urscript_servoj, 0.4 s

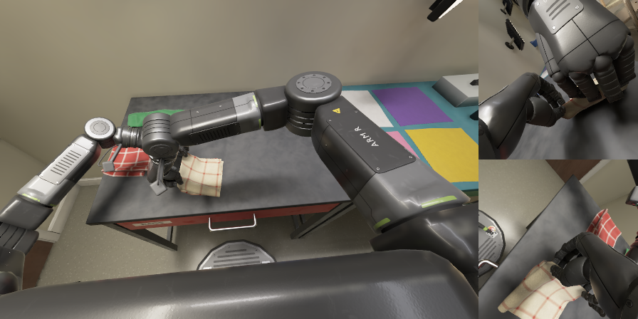R joints 85 -6 -99 89 77 -66 5, 331 161 909, 10 -36 -93, 0 93 -36, 0, tips 17 42 123, 21 57 125, 4 56 125, -13 52 122, -27 54 109. L joints 35 48 -39 91 118 -64 -78, 433 157 912, 7 -48 -88, 0 88 -48, 0, tips 16 -42 123, 21 -57 125, 4 -56 124, -12 -52 122, -28 -54 109. Torso joints 332. Base. Head -5 56. Camera 71 -3 1411, 54 -5 -84, -9 -100 0
servoj([1.4850, -0.1103, -1.7320, 1.5515, 1.3476, -1.1531, 0.0923]) # right
rq_move(255) # right
set_thumb([0.017, 0.042, 0.123]) # right
set_index([0.021, 0.057, 0.125]) # right
set_middle([0.004, 0.056, 0.125]) # right
set_ring([-0.013, 0.052, 0.122]) # right
set_little([-0.027, 0.054, 0.109]) # right
servoj([0.6025, 0.8407, -0.6882, 1.5947, 2.0512, -1.1207, -1.3586]) # left
rq_move(255) # left
set_thumb([0.016, -0.042, 0.123]) # left
set_index([0.021, -0.057, 0.125]) # left
set_middle([0.004, -0.056, 0.124]) # left
set_ring([-0.012, -0.052, 0.122]) # left
set_little([-0.028, -0.054, 0.109]) # left
set_torso([0.332])
set_base([0.000, 0.000, 0.0000])
set_head([-0.0875, 0.9759])

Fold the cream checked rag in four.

servoj([1.3393, -0.2404, -1.6778, 1.3573, 1.2374, -1.2699, 0.0176]) # right
set_thumb([0.017, 0.052, 0.119]) # right
set_index([0.021, 0.050, 0.123]) # right
set_middle([0.004, 0.053, 0.123]) # right
set_ring([-0.013, 0.052, 0.121]) # right
servoj([0.5251, 0.8285, -0.6348, 1.4593, 2.1521, -1.1902, -1.5486]) # left
set_thumb([0.017, -0.051, 0.119]) # left
set_index([0.020, -0.049, 0.123]) # left
set_middle([0.005, -0.055, 0.124]) # left
set_base([0.000, 0.000, -0.0001])
set_head([-0.0845, 0.9762])
